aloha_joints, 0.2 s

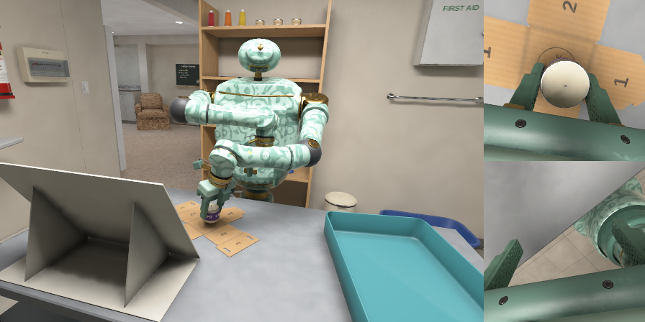R joints 99 -4 -94 101 -125 105 -81, 347 90 106, 1 -1 -100, -46 -89 0, 109. L joints 75 4 -66 64 110 -109 -31, 534 -30 43, -16 -27 -95, -87 48 0, 49. Torso joints 283. Base. Camera 1225 258 441, -92 -26 -29, -28 96 3
[1.306, 0.073, -1.147, 1.110, 1.918, -1.908, -0.536, 0.44, 1.730, -0.063, -1.647, 1.764, -2.176, 1.826, -1.412, 0.99, 0.283, 0.000, 0.000, 0.000]

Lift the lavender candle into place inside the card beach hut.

[1.307, 0.038, -1.149, 1.062, 1.891, -1.893, -0.564, 0.39, 1.729, -0.063, -1.647, 1.764, -2.176, 1.826, -1.412, 0.99, 0.283, 0.000, 0.000, -0.001]
